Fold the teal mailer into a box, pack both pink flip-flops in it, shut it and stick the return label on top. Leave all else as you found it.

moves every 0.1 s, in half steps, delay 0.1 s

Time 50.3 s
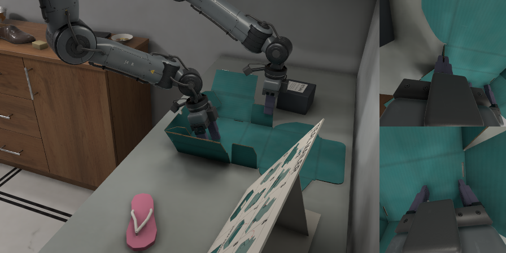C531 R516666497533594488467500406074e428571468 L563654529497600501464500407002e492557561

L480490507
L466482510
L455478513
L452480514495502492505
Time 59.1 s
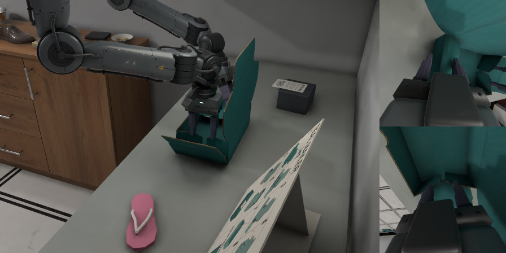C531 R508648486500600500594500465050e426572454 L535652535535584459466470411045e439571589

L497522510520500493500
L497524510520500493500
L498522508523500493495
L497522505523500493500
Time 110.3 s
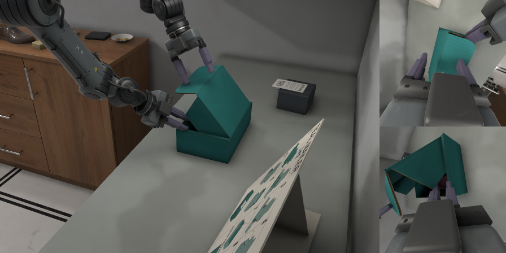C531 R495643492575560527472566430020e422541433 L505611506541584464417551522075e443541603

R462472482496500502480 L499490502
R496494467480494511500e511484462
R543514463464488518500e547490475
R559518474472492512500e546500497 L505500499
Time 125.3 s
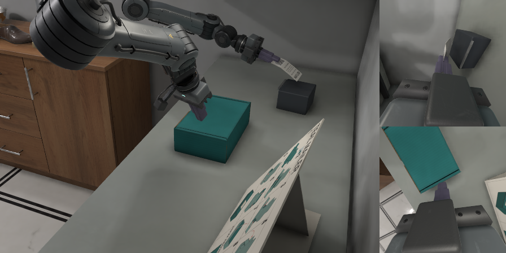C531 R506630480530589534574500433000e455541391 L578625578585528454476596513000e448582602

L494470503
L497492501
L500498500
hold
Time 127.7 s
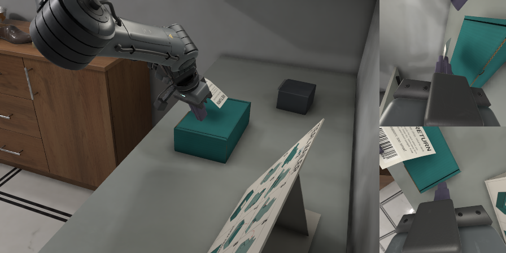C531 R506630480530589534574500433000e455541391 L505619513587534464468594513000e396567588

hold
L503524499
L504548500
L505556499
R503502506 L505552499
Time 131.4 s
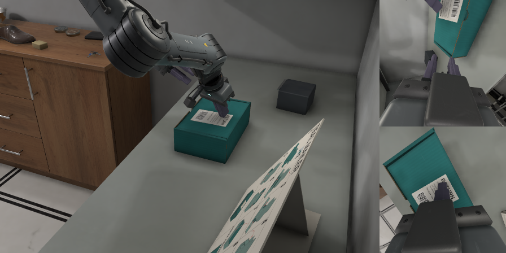C531 R521642509531589533573500432000e473557417 L500631548580550466454587520029e394558613

R439504525e484514500
R445512523e484516504
R465514516
R490512506
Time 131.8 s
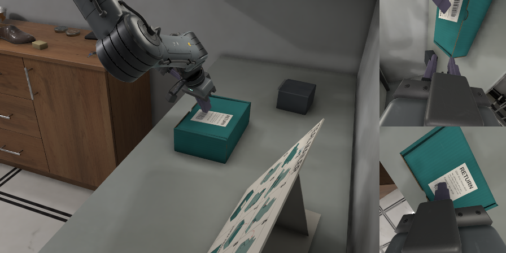C531 R509643514531589533573500432000e470560418 L500631548580550466454587520029e394558613

R503512499
R501506498500500500530
R494472494
R489438484
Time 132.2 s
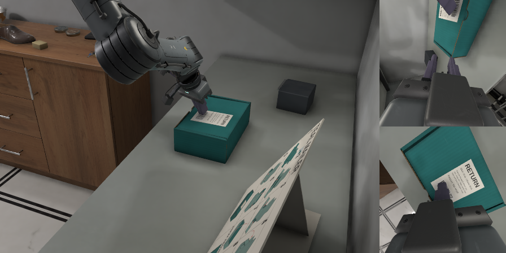C531 R508644514531589533573500432000e469559417 L500631548580550466454587520029e394558613

R476436458
R463450437e471464432
R455458427e462458427 L498502499
R455458427e453456426
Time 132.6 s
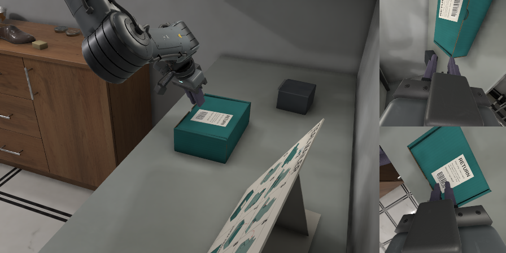C531 R502631504531589533573500432027e463552404 L500631548580550466454587520029e394558613

R454460429e448454430 L500500500
R458462433e447452436
R473478459e466470464
hold
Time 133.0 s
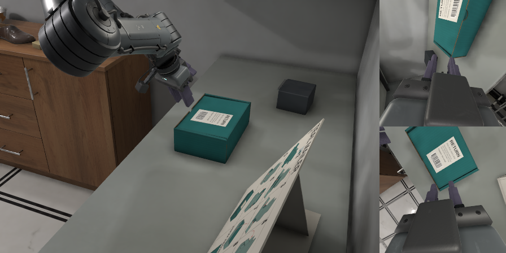C531 R493623489531589533573500432030e453543391 L500631547580550466454587519029e394558613

R501500503
hold
hold
hold
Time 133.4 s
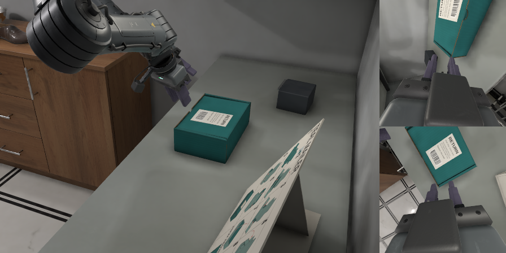C531 R492622489531589533573500432030e453543391 L500631548580550466454587520029e394558613

hold
hold
hold
hold
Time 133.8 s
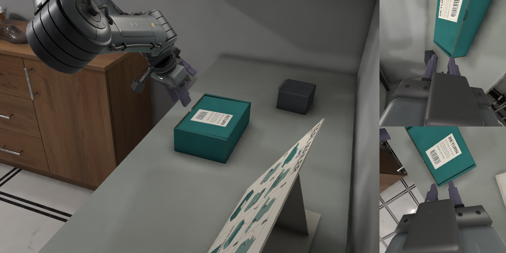C531 R492622489531589533573500432030e453543391 L500631548580550466454587520029e394558613

hold
hold
hold
hold
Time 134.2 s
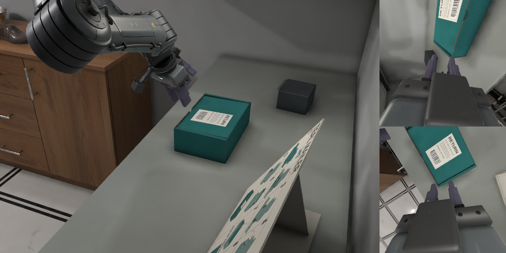C531 R492622489531589533573500432030e453543391 L500631548580550466454587520029e394558613

hold
hold
hold
hold
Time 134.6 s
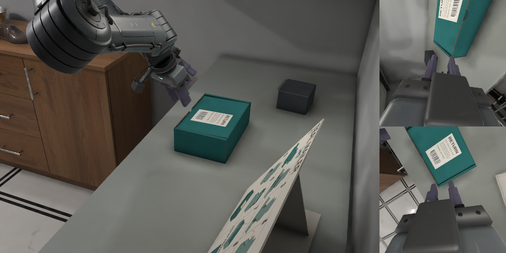C531 R492622489531589533573500432030e453543391 L500631548580550466454587520029e394558613

done
